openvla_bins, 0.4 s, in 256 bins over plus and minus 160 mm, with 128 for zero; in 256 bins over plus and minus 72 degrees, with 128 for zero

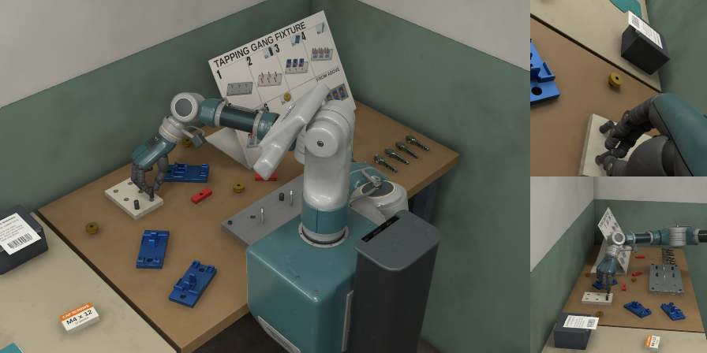R -277 25 1741, -7 79 60, -88 24 -41, 4, tips 16 37 124, 24 57 125, 6 56 125, -10 40 61, -21 40 55. Base. Camera 1159, 0 -78 -62

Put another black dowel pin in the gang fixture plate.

182 123 104 128 128 128 0 128 130 128 128 128 128 128 128 128 128 129 127 127 129 126 128 128 128
